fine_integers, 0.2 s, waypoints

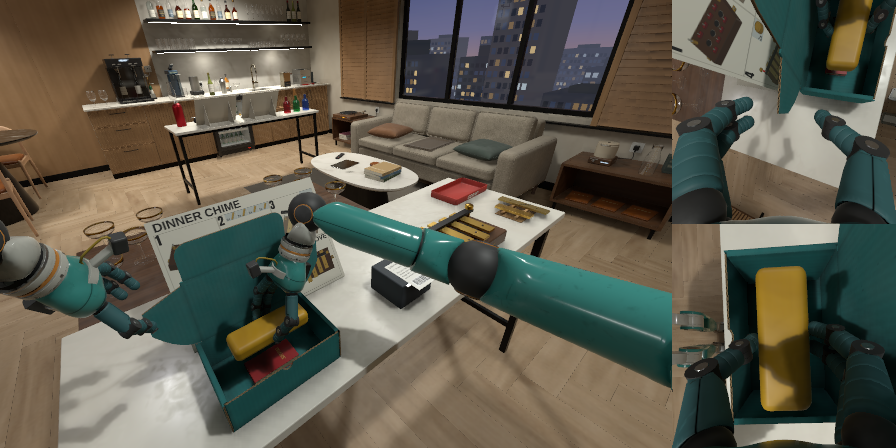R 597 33 912, -5 47 -88, 100 10 -1, 51, tips 0 -34 145, 12 33 146, -12 33 146. L 635 223 1033, 38 -37 -85, -92 -23 -31, 68, tips 0 43 146, 12 -42 147, -12 -42 146. Base. Camera 163 134 1366, 75 -45 -49, -53 -85 -4
59736,3315,91170,-18432,-20270,-4510,5059,0,-3449,14507,1151,3322,14631,-1152,3317,14625,63530,22311,103261,22859,-19220,8547,6774,0,4310,14555,1152,-4166,14692,-1152,-4182,14641,0,0,0

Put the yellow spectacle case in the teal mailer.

59668,3963,87866,-18458,-20255,-4564,3570,0,-1768,14103,1151,1959,14345,-1151,1954,14338,63488,22220,103276,22893,-19226,8574,6789,0,4349,14555,1152,-4150,14694,-1151,-4231,14652,-8,2,-1
